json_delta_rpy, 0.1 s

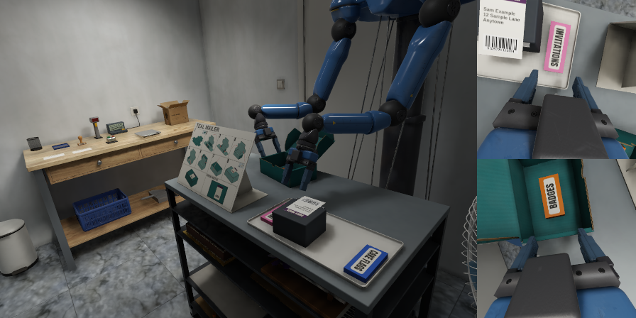R 508 -225 84, -3 54 -84, 100 5 0, 82. L 637 144 89, 48 13 -87, 26 -97 0, 71. Base. Camera 1144 865 500, -37 -87 -33, -90 42 -9

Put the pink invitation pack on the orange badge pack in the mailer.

{"left": {"position": {"x": -0.3, "y": -0.1, "z": -1.2}, "rotation": {"roll": -0.1, "pitch": -0.1, "yaw": 0.2}}}
